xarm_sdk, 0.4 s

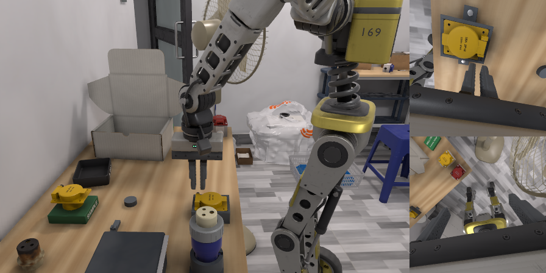R 340 -30 434, 0 0 -100, 0 -100 0, 110. L 218 501 58, 0 1 -100, 90 43 0, 10. Base. Camera -103 1046 449, 45 -80 -39, -87 -48 0
right.set_servo_cartesian([340.1, -30.1, 434.0, -180.0, 0.0, 0.0])
right.set_gripper_position(850)
left.set_servo_cartesian([218.4, 501.2, 57.9, 179.9, -0.3, 115.7])
left.set_gripper_position(79)
base.move(0.0, 0.0, 0.0)

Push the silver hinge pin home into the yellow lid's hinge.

right.set_servo_cartesian([340.0, -30.2, 434.0, -180.0, 0.0, 0.0])
left.set_servo_cartesian([221.8, 496.4, 122.3, 179.8, -0.4, 115.7])
left.set_gripper_position(405)
base.move(-0.1, -0.1, 0.0)
